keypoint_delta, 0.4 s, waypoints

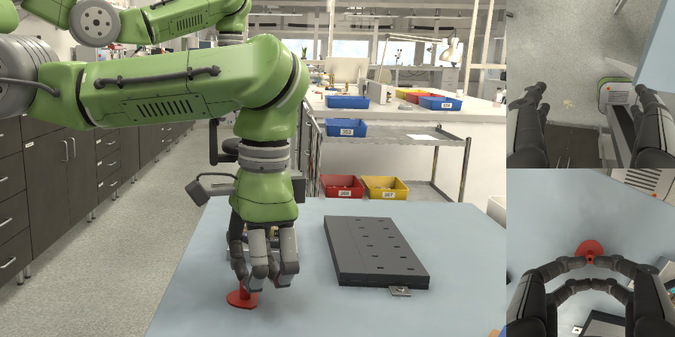R 14 280 547, -1 100 0, -31 0 95, 7, tips 18 -12 131, 18 11 131, -18 7 130, -18 -6 130. L -53 141 1153, 0 100 0, 8 0 -100, 126, tips 18 74 147, 18 -74 147, -18 -74 147, -18 74 147. Base. Camera 298, 1 24 97, 100 -2 0

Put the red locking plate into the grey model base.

R499492500499501507504501493t500506497i500490495m500491495r500509495 L500500501 B500500500
